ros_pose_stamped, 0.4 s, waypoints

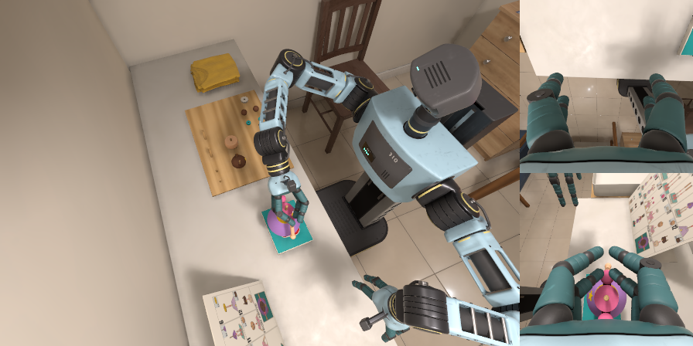R 479 81 265, 2 79 -62, 100 -3 0, 6, tips 19 -11 131, 19 11 131, -19 11 131, -19 -11 131. L 377 362 211, 0 0 -100, 0 -100 0, 112, tips 19 66 131, 19 -66 131, -19 -66 131, -19 66 131. Base. Camera 635 244 945, -16 -43 -89, -92 39 -2
right_pose: {position: {x: 0.4794, y: 0.0812, z: 0.2654}, orientation: {x: -0.644, y: -0.628, z: -0.314, w: 0.304}}
right_gripper: {position: 0.0059}
right_thumb: {thumb_x: 0.0186, thumb_y: -0.0110, thumb_z: 0.1306}
right_index: {index_x: 0.0186, index_y: 0.0111, index_z: 0.1311}
right_middle: {middle_x: -0.0186, middle_y: 0.0112, middle_z: 0.1312}
right_ring: {ring_x: -0.0186, ring_y: -0.0113, ring_z: 0.1309}
left_pose: {position: {x: 0.3771, y: 0.3621, z: 0.2107}, orientation: {x: 1.000, y: 0.000, z: -0.001, w: 0.000}}
left_gripper: {position: 0.1117}
left_thumb: {thumb_x: 0.0186, thumb_y: 0.0661, thumb_z: 0.1310}
left_index: {index_x: 0.0186, index_y: -0.0661, index_z: 0.1310}
left_middle: {middle_x: -0.0186, middle_y: -0.0661, middle_z: 0.1310}
left_ring: {ring_x: -0.0186, ring_y: 0.0661, ring_z: 0.1310}
base: {forward: 0.0000, left: 0.0000, turn_left: 0.000}

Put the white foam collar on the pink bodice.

right_pose: {position: {x: 0.4781, y: 0.0322, z: 0.2978}, orientation: {x: -0.644, y: -0.628, z: -0.314, w: 0.304}}
right_gripper: {position: 0.0058}
right_thumb: {thumb_x: 0.0186, thumb_y: -0.0112, thumb_z: 0.1307}
right_index: {index_x: 0.0186, index_y: 0.0113, index_z: 0.1309}
right_middle: {middle_x: -0.0186, middle_y: 0.0109, middle_z: 0.1309}
right_ring: {ring_x: -0.0186, ring_y: -0.0114, ring_z: 0.1310}
left_pose: {position: {x: 0.3768, y: 0.3621, z: 0.2106}, orientation: {x: 1.000, y: 0.000, z: -0.001, w: 0.000}}
base: {forward: -0.0001, left: 0.0000, turn_left: 0.000}
